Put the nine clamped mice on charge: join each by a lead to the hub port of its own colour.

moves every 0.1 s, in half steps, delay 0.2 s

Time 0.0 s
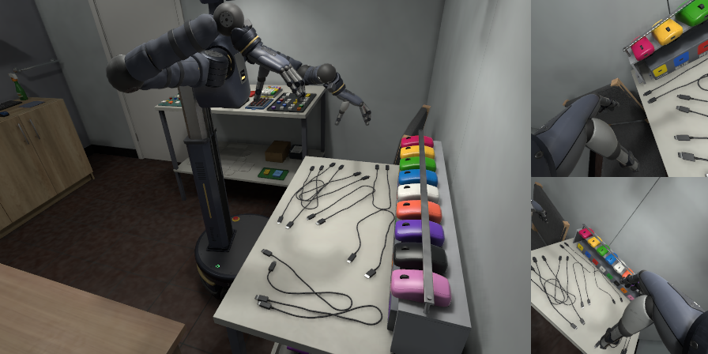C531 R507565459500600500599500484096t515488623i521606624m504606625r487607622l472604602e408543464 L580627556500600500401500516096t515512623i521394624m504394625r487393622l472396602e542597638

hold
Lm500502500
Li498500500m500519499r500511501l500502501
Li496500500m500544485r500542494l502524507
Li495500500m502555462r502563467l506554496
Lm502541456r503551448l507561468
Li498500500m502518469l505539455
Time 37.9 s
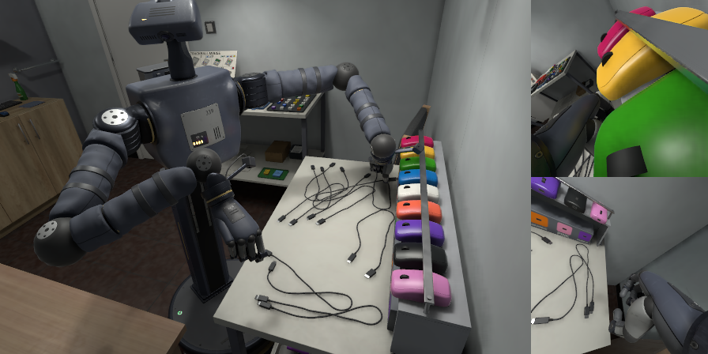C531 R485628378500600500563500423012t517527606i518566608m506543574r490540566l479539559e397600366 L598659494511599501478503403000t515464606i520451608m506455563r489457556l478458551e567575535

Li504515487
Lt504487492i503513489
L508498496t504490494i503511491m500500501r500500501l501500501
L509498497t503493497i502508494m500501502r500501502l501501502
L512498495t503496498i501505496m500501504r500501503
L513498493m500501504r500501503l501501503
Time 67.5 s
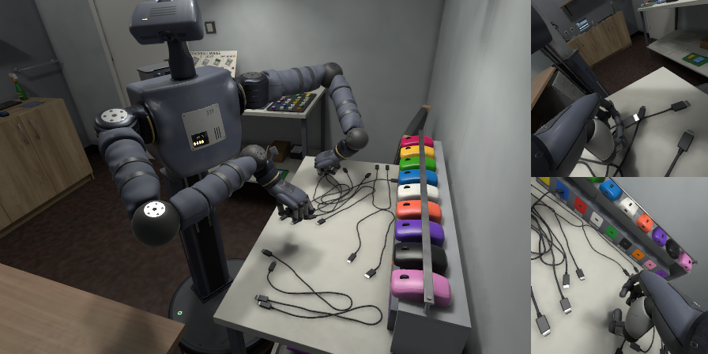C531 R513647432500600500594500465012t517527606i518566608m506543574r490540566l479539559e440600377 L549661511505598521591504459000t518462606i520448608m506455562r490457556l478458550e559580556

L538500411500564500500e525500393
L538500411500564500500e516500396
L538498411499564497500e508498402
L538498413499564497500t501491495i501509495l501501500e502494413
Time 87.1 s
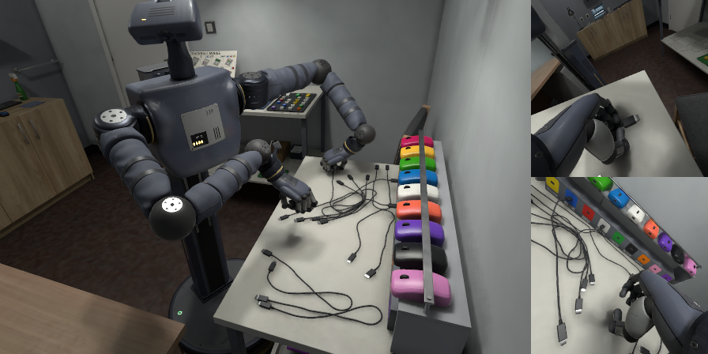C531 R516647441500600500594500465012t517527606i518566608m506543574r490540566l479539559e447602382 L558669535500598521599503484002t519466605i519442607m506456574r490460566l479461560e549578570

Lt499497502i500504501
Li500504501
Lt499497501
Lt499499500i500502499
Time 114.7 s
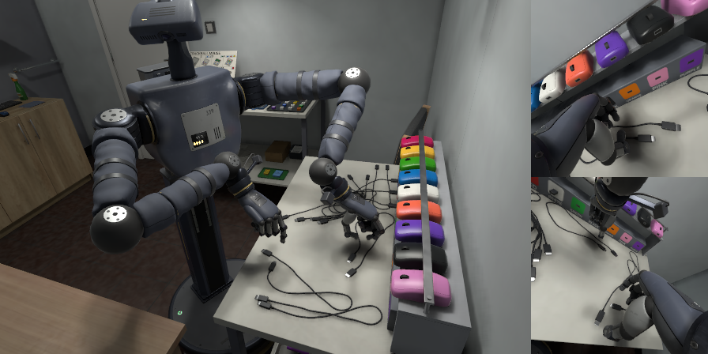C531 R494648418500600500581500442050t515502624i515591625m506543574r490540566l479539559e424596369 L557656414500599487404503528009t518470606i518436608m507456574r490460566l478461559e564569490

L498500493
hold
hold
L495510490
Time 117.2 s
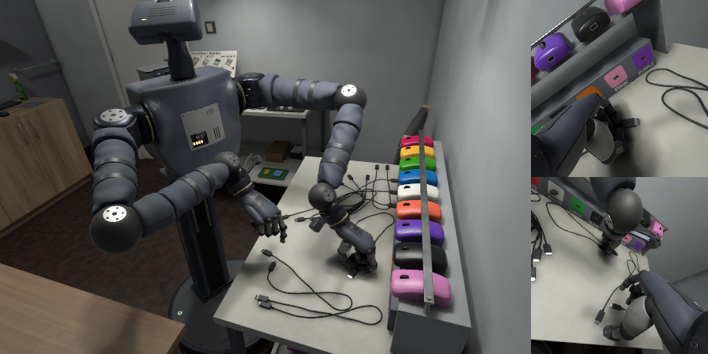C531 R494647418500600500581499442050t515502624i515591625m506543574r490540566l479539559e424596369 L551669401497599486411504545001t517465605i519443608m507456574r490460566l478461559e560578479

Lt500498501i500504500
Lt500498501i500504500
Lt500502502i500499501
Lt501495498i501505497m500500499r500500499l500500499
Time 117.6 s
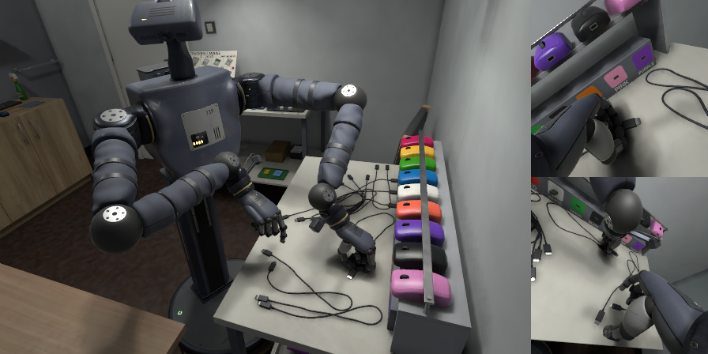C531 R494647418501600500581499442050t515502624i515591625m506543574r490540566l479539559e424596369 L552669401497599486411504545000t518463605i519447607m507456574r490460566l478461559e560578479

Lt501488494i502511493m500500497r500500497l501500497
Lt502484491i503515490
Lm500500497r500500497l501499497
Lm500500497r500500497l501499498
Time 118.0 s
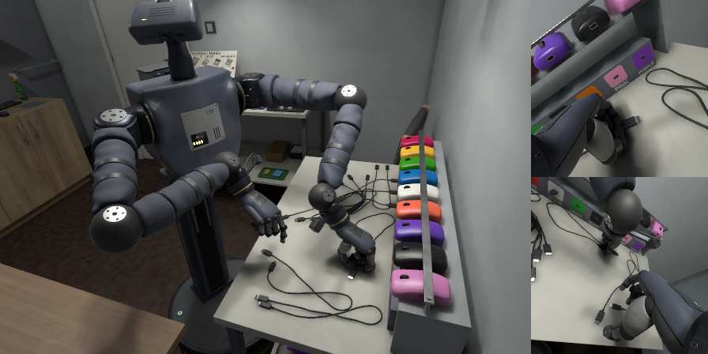C531 R494647418500600500581499442050t515502624i515591625m506543574r490540566l479539559e424596369 L552670401497599486411504545000t518462604i520449606m507456572r490460564l479461557e560578479

Lt502484492m500500497l500500498
Lm500500497r500500497l500500498
Lm500500497l500500498
Li503515490m500500497r500499497l500499498
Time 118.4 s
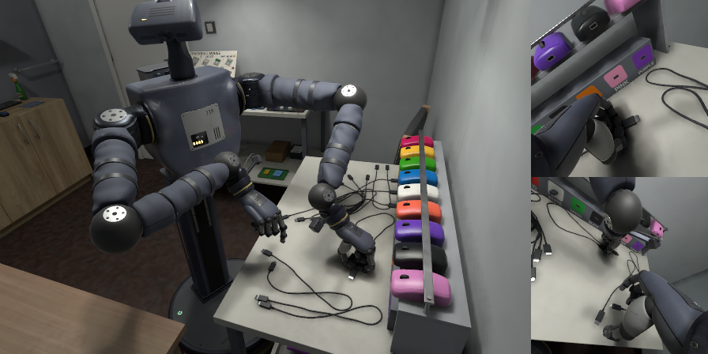C531 R494647418501600500581499442050t515502624i515591625m506543574r490540566l479539559e424596369 L551670401497599486411504545000t518462604i520449607m507456569r490460561l479460555e560578479

hold
Lm500500497l500499498
Lt502484491r499499499
hold
Lm500499499r499499499l500499499
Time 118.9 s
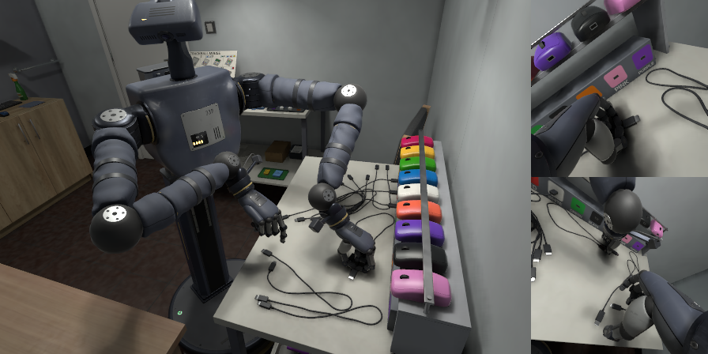C531 R494647418501600500581499442050t515502624i515591625m506543574r490540566l479539559e424596369 L551670401497599486411504545000t518462605i519449607m507456565r491459558l479459552e560578479

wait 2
L501496503r500499499
L501480504500496500500
L505462518500480500500t502485492i503514491
L509456537500462500500t501489495i502511494m500499499r500499499
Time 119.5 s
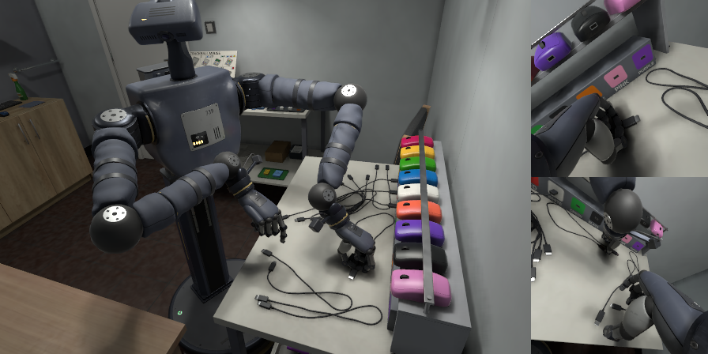C531 R494648418500600500581500442050t515502624i515591625m506543574r490540566l479539559e424596369 L551669401497599486411504545000t518462605i519449607m507455563r490458556l478458551e560578480

L513468552498446499500t501492496i502509495
L516484562500436500500t501489494i502511493r500499500
L519496565500432500500t502487493i503512492
L520500563500430500500t502485491i503514490m500500501
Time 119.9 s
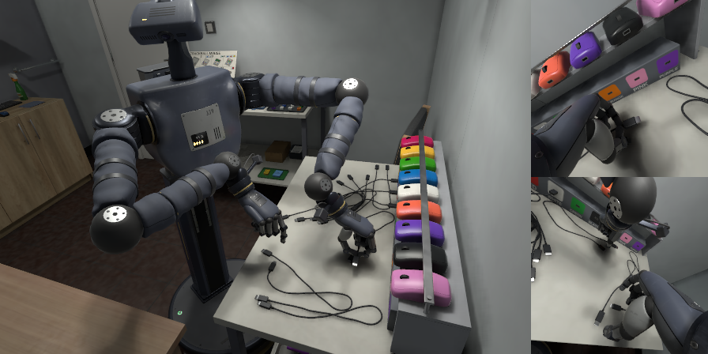C531 R494647418500600500581500442050t515502624i515591625m506543574r490540566l479539559e424596369 L553662408501599485402504520000t517462606i519449608m507455562r490457555l478458550e561575482

L518500564500430500500t502484490i503515488e501510503
L518498564500432500500t503482489i504517487
L518498564500432500500
L518500564500430500500
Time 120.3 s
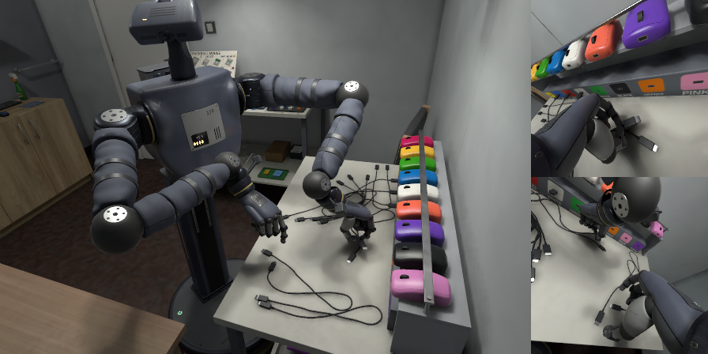C531 R495648418500600500581500442050t515502624i515591625m506543574r490540566l479539559e424596369 L558661422508599487405504469000t518462606i519449608m507454563r490457556l478458550e562577483

L521498561500432500500
L520498557500432500500
L522500549502434501500t502484491i503515489e505498512
L525500533502438501500t502488493i503512492m500500499e501490503
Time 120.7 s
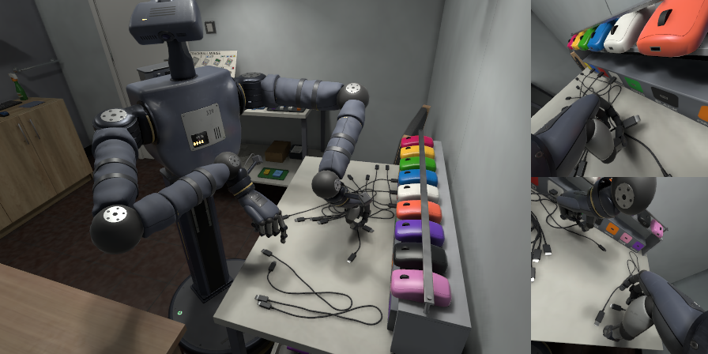C531 R494648418500600500581500442050t515502624i515591625m506543574r490540566l479539559e424596369 L562660436514599492432503426000t518462606i519449608m507454563r490457556l478458550e563580487

L531498510500454500500t501491495i502509494e498492493
L531498495500474500500e497502491
L521500492500488500500
Lt501491495
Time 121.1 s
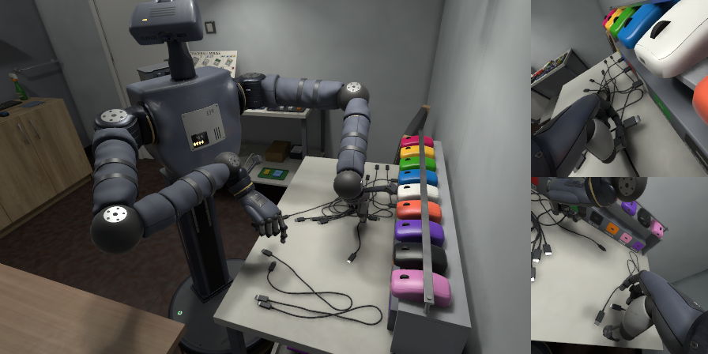C531 R494648418500600500581500442050t515502624i515591625m506543574r490540566l479539559e424596369 L568660443516599499471503404000t517462606i519449608m507454562r490457556l478458550e564580489

Lm500500501
hold
L500498500501502498500
L508498496501504496500
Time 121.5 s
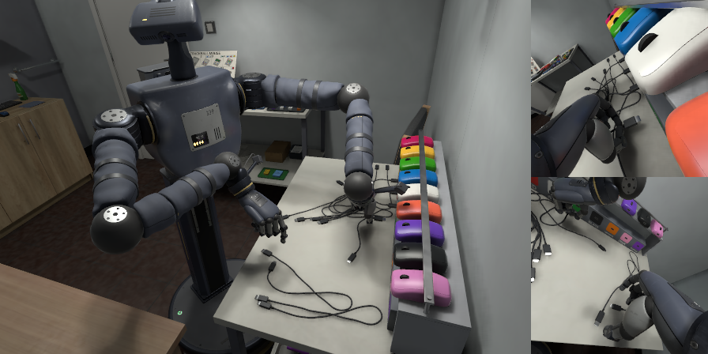C531 R494648418500600500581500442050t515502624i515591625m506543574r490540566l479539559e424596369 L570660443516599500476503403000t517462606i519449608m507454562r490457556l478458550e563580488

L513500493502506492500
L514500494503506490500
L514500494505506491500
L517498493505506491500
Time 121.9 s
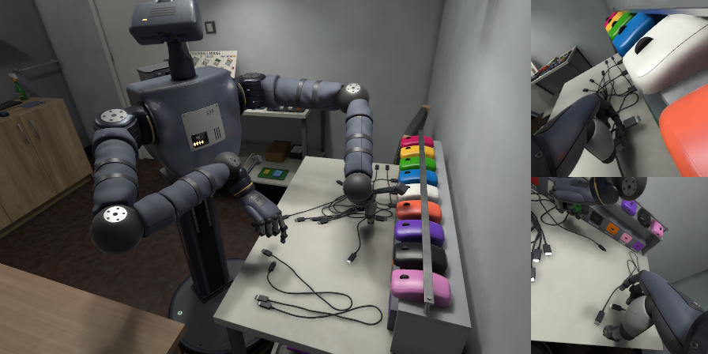C531 R494648418500600500581500442050t515502624i515591625m506543574r490540566l479539559e424596369 L572660442519598500473505404000t517462606i519449608m507454563r490457556l478458550e563580487

L514500494503506490500
L509500497502504494500
L503500499501502498500
hold
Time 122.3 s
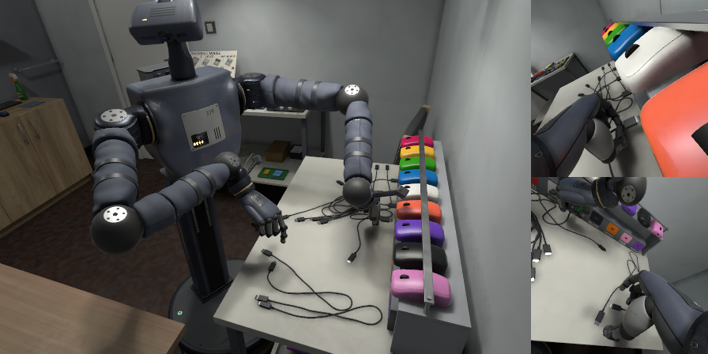C531 R494648418500600500581500442050t515502624i515591625m506543574r490540566l479539559e424596369 L576660440525597502470510405000t517462606i519449608m507454563r490457556l478458550e562580484

hold
L502498501
L504498499
L504500499
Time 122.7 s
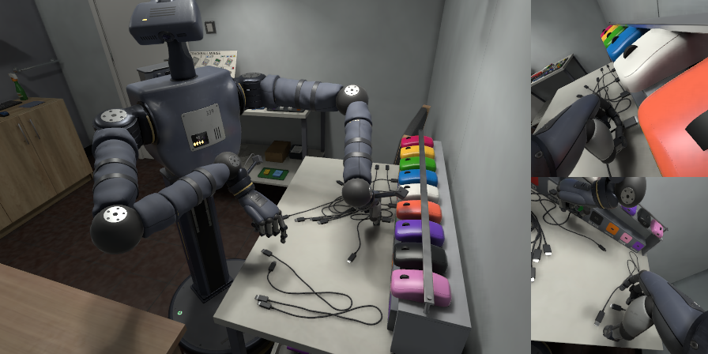C531 R494648418500600500581500442050t515502624i515591625m506543574r490540566l479539559e424596369 L576660440526596502469511406000t517462606i519449608m507454563r490457556l478458550e562580484

L503502499
hold
L503500499
hold
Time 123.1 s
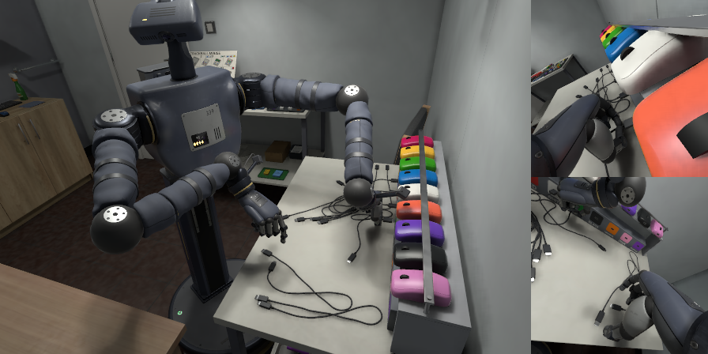C531 R494648418500600500581500442050t515502624i515591625m506543574r490540566l479539559e424596369 L577660440526596502469510406000t517462606i519449608m507454563r490457556l478458550e562580484

L504498499
L507498498
L507500498
L505500497
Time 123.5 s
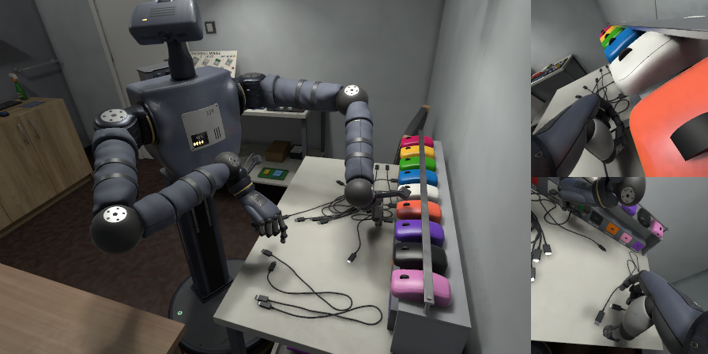C531 R494648418500600500581500442050t515502624i515591625m506543574r490540566l479539559e424596369 L578660440526596502469511406000t517462606i519449608m507454563r490457556l478458550e562580484

Lt502489494i503511493
Lt502487492i503513491
Lt502485491i503514490
Lt503483489i504516487
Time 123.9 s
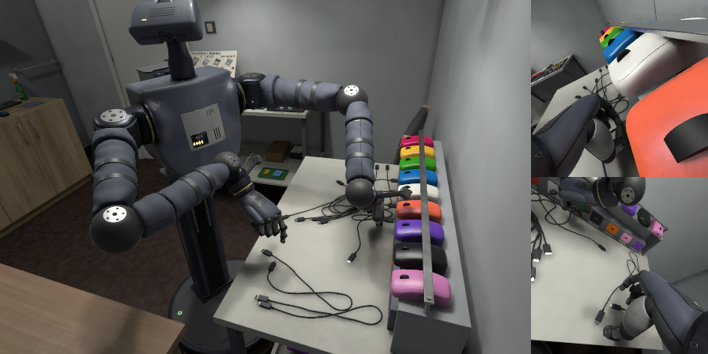C531 R494648418500600500581500442050t515502624i515591625m506543574r490540566l479539559e424596369 L578660440526596502469511406000t517462606i519448608m507454563r490457556l478458550e561580483

L507500498t503482489i504517487
L509500497
L512502495
L512502495
L514500496
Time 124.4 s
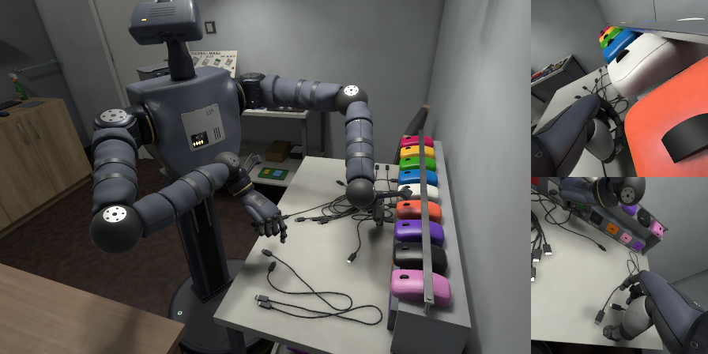C531 R494647418500600500581500442050t515502624i515591625m506543574r490540566l479539559e424596369 L578660440526596502469511406000t517462606i519448608m507454563r490457556l478458550e561580483

L512500495
hold
hold
hold
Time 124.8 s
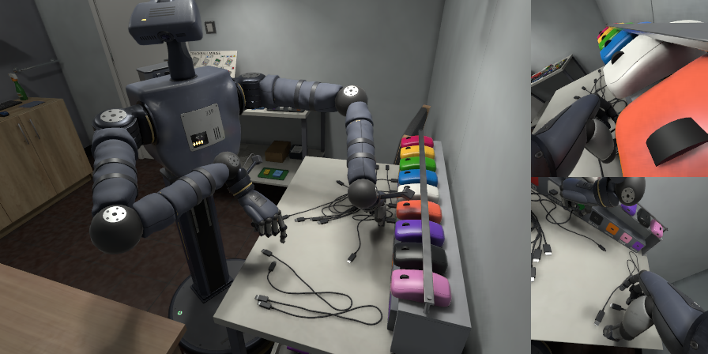C531 R494647418501600500581499442050t515502624i515591625m506543574r490540566l479539559e424596369 L579660439526597502469511406000t517461606i519448608m507454563r490457556l478458550e561581483

R496502480 L504500499t503485490i504515489m500501501r500501501l500500501
R487502460 L500500500t501494495i501504494m500501504r500502503l501502502
R479500441 L499500502t501505500i499491499m499501508r500501505l501503505
R475500431 L497498501t500509500i498486500m499501509r500502506l501502508
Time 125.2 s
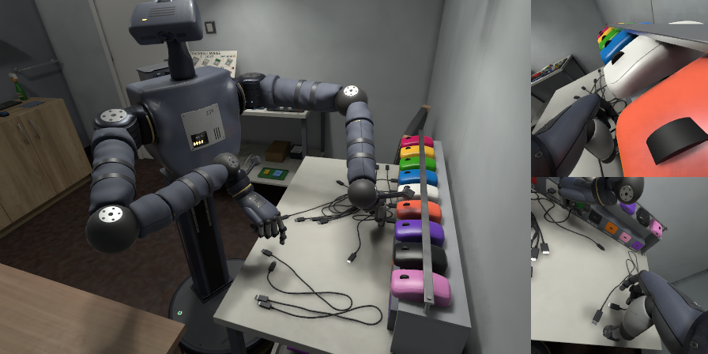C531 R493648416500600500581500442050t515502624i515591625m506543574r490540566l479539559e422596368 L579660439526596502469510406000t517462606i519449608m507455563r490457556l478458551e561580483

R477498438 L481486507t500512501i498486501r500501504
R481498452 L464476516499504502500t500508501i499493501m500501504r500500502
R489498476 L453474523499526502500t500503500m500500502r500500502
R496500492 L450478526499550502500r500500502
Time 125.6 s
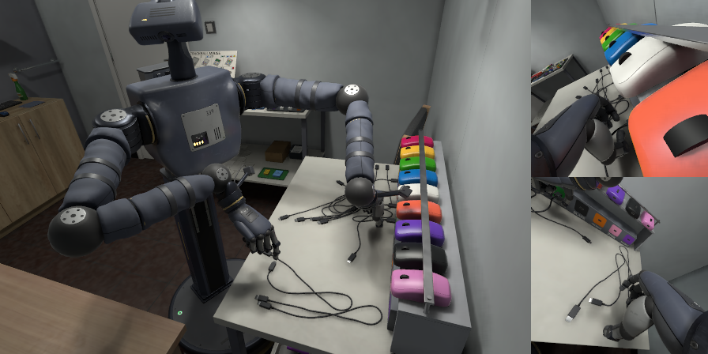C531 R489648402500600500581500442050t515502624i515591625m506543574r490540566l479539559e408592364 L576658440526596502468510406010t517471606i517435608m506456573r490459563l479461559e562580483

L456486526499566502500t500499500r500500502
L468496523499576502500r500500502
L473502519499580502500
L476502518501580503500r500501501
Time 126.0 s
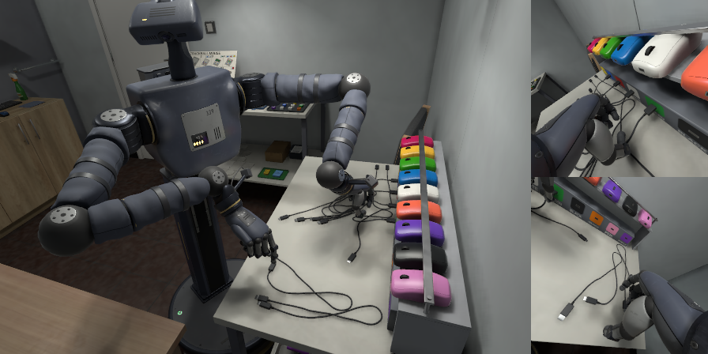C531 R488648400500600500581500442050t515502624i515591625m506543574r490540566l479539559e404592364 L567654445524597491434509425012t517472606i517434608m506457574r490459565l479461559e565574492

L478502518501578504500e513494579
L478504516501578504500e513514600
L480504517499580502500e507522618
L480502517499580502500e498534634
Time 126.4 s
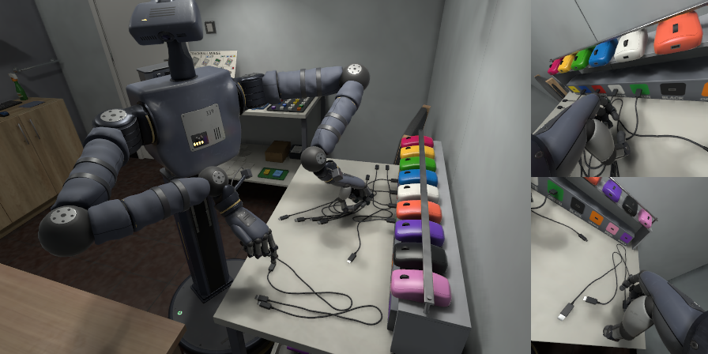C531 R488648400500600500581500442050t515502624i515591625m506543574r490540566l479539559e404592364 L561655448512597480403507476011t517472606i517434608m506457574r490460566l479461559e568570506

Re502500501 L481502515499580502500e483540641
L481504515499580502500e471532633
L481502515502580501500e467514613
L481502513502580501500e467504592
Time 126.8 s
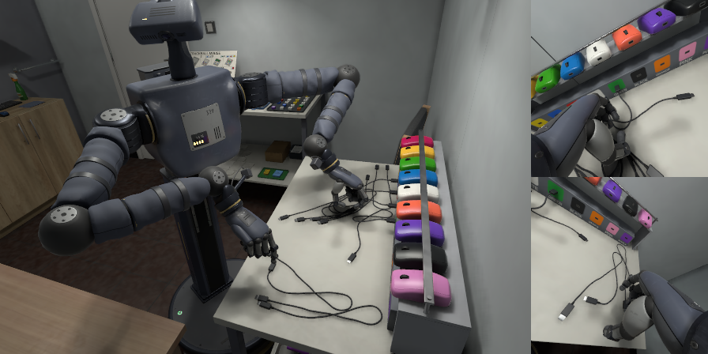C531 R488648400500600500581500442050t515502624i515591625m506543574r490540566l479539559e404591364 L556656451497597478407506535011t517472606i517434608m506457574r490460566l479461559e567577534

L484504512501576503500e471500566
L486504512501570503500
L489502509499556502500
L492500504500540500500
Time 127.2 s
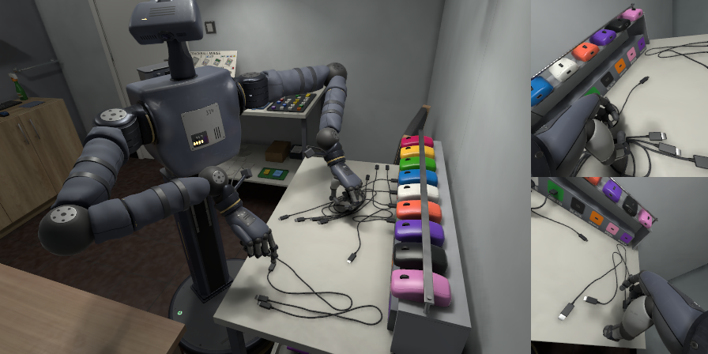C531 R488648400500600500581500442050t515502624i515591625m506543574r490540566l479539559e404591364 L551656454485598485442504581011t517472606i517434608m506457574r490460566l479461559e561579553

L496500501500522500500
L497500501500508500500
hold
hold
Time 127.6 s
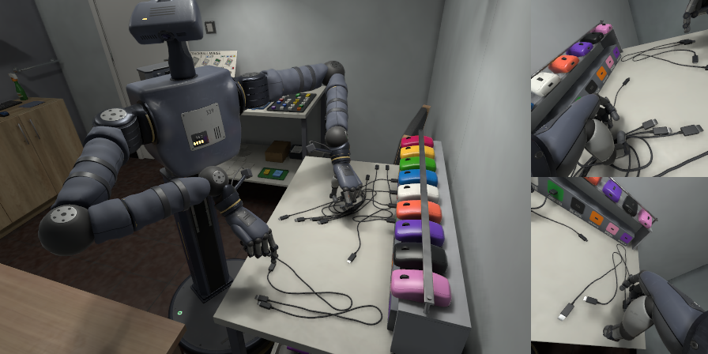C531 R488648400500600500581500442050t515502624i515591625m506543574r490540566l479539559e404591364 L549656456482598489464504593011t517472606i517434608m506457574r490460566l479461559e559578556

L485508493500502500500
L469518486500506500500
L458526480500510500500
L456532480500510500500
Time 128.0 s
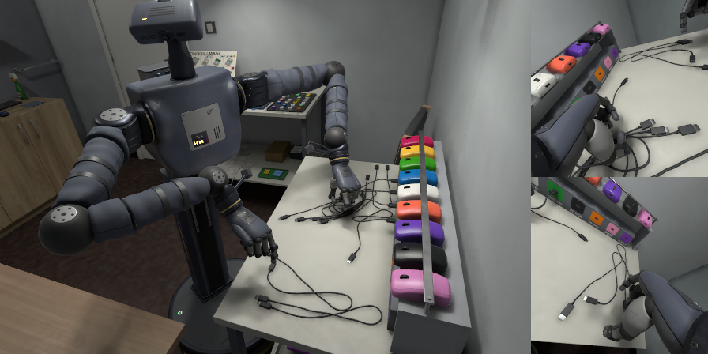C531 R488648400500600500581500442050t515502624i515591625m506543574r490540566l479539559e404591364 L547658455482598489466504594011t517472606i517434608m506457574r490460566l479461559e559578556

L468536488
L485536495500502500500
L496530499
L500520500e500516494
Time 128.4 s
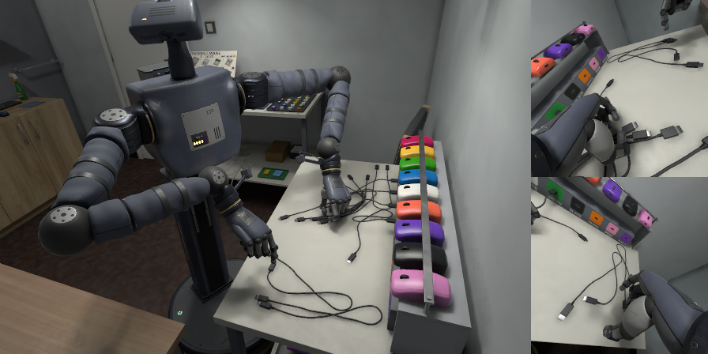C531 R488648400500600500581500442050t515502624i515591625m506543574r490540566l479539559e404591364 L539665451481598491471504596011t517472606i517434608m506457574r490460566l479461559e563581548

L502510492e501514498
L504504487e502510492
L505502483e504506487
L506502481
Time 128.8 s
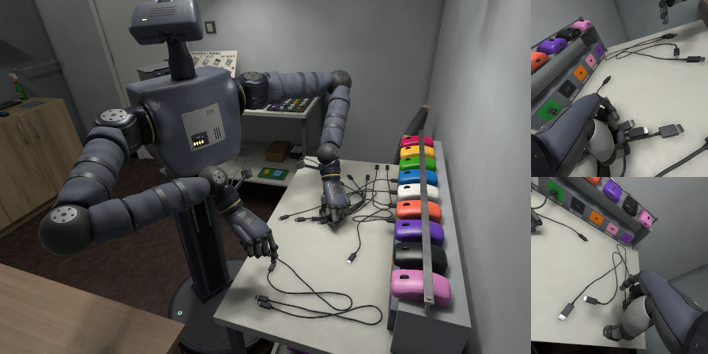C531 R488648400500600500581500442050t515502624i515591625m506543574r490540566l479539559e404591364 L539668450481598491471504596011t517472606i517434608m506457574r490460566l479461559e563584546

L506502481
L508502482
L506502481
L507502483
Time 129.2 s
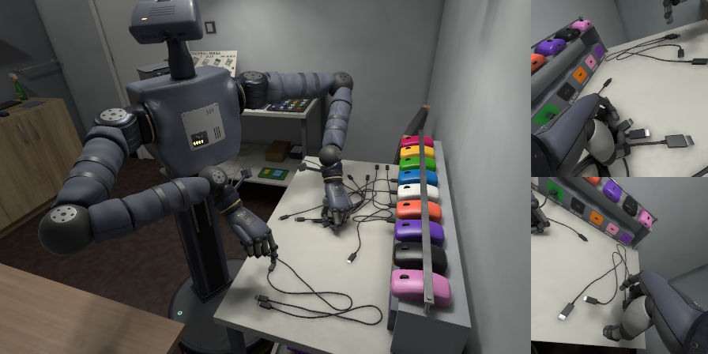C531 R488648400500600500581500442050t515502624i515591625m506543574r490540566l479539559e404591364 L540668447481598491471503596012t518472606i517434608m506457574r490460566l479461559e564585543

L511502493
L512502502t499499501
L512504508
L512504508t499500501
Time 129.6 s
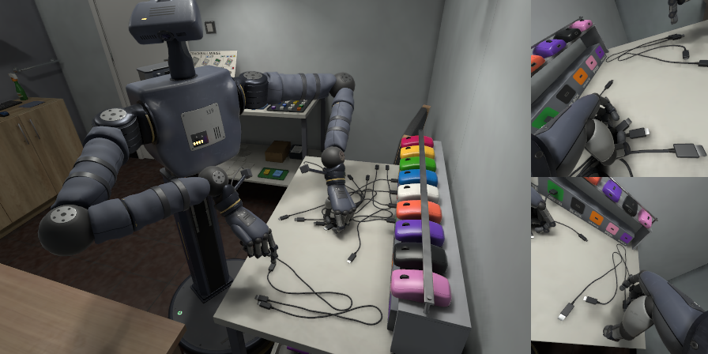C531 R488648400500600500581500442050t515502624i515591625m506543574r490540566l479539559e404591364 L542668444481598491471504596011t518472606i517434608m506457574r490460566l479461559e565585540

L510510507
L507516504
L503516503t497502502
Lt496503503
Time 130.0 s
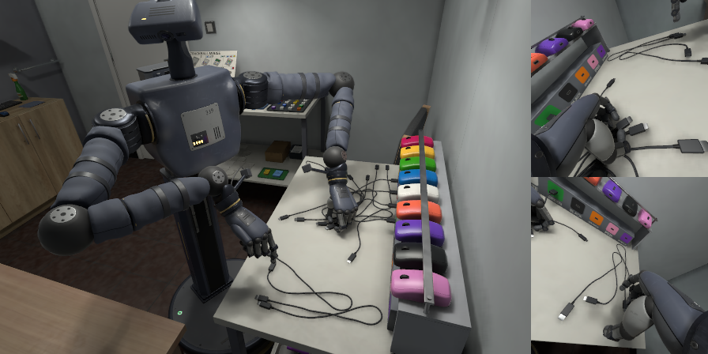C531 R488647400500600500581500442050t515502624i515591625m506543574r490540566l479539559e404591364 L544669445481598490471504596009t519470605i517434608m506457574r490460566l479461559e565585541

Lt496504504
hold
Lt497499503i500505500
L501508503t499498502i501505500
L499502502t499497502i501505500
L500504500i501506500
